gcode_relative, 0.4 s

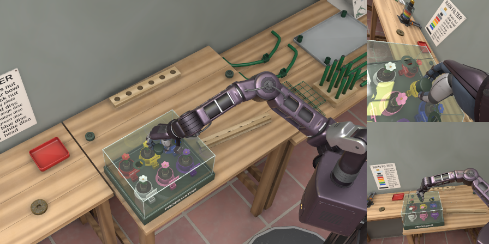R 621 0 186, 2 0 -100, 100 -4 2, 29, tips 12 19 104, 20 60 105, 5 60 105, -9 36 47, -18 35 42. Base. Camera 302 826 1511, 17 -58 -80, -95 -32 3

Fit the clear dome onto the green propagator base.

G91 G1 X0.1 Y-0.7 Z-0.5 A0.0 B0.0 C0.0 S46.0
M100 (thumb) -0.6 -27.4 3.8
M100 (index) 1.0 20.6 2.0
M100 (middle) 0.1 19.4 2.9
M100 (ring) 0.1 -0.2 1.3
M100 (little) -0.3 0.0 1.0
